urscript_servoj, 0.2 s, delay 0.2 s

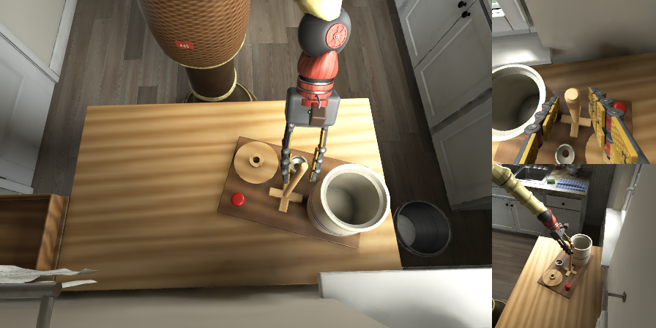R joints -42 22 32 90 -79 21 -72, 627 400 263, 60 6 -80, 10 -99 0, 47. Torso joints 411. Camera 815 314 828, -31 -6 -95, -16 99 -1
servoj([-0.7260, 0.3870, 0.5572, 1.5657, -1.3845, 0.3662, -1.2482])
rq_move(165)
set_torso([0.411])

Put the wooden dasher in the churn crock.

servoj([-0.7239, 0.3999, 0.5482, 1.5619, -1.3741, 0.3661, -1.2610])
rq_move(255)
